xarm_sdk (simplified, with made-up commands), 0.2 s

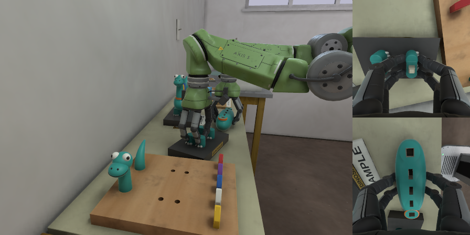R 505 -85 6, -1 0 -100, -100 -7 1, 53, tips 18 -35 146, 18 34 146, -18 34 146, -18 -35 146. L 530 177 28, 0 1 -100, 12 99 1, 22, tips 19 20 146, 18 -18 145, -18 -18 145, -18 20 145. Base. Camera 317 756 299, 41 -85 -33, -90 -44 1
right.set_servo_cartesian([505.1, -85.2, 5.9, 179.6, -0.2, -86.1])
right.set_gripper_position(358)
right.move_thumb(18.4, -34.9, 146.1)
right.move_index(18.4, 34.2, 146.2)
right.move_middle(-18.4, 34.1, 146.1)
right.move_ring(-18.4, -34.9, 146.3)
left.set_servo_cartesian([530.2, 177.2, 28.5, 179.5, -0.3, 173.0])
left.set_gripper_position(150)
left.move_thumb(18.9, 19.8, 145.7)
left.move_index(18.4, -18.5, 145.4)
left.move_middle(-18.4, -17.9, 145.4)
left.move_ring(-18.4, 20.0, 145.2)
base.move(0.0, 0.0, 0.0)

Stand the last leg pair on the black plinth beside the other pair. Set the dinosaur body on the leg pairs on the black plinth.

right.set_servo_cartesian([504.8, -85.0, 6.0, 179.7, -0.3, -86.1])
right.set_gripper_position(257)
right.move_thumb(18.4, -14.3, 140.7)
right.move_index(18.4, 4.7, 137.4)
right.move_middle(-18.4, 4.7, 137.4)
right.move_ring(-18.4, -4.3, 136.7)
left.set_servo_cartesian([530.3, 177.0, 31.9, 179.6, -0.3, 173.0])
left.set_gripper_position(160)
left.move_thumb(18.9, 21.1, 145.7)
left.move_index(18.4, -18.6, 145.1)
left.move_middle(-18.4, -18.1, 145.1)
left.move_ring(-18.4, 20.2, 145.0)
